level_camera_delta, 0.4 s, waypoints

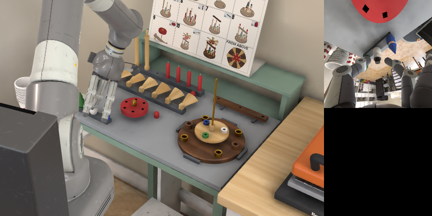R -206 1005 1418, -39 91 -12, 11 -9 -99, 38, tips 0 -32 176, 30 124 157, 0 29 179, -30 125 157. Camera 1095, 1 59 81, 100 -2 0

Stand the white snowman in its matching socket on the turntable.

R500516500500500500484t500508500i500500500m500491500r500500500
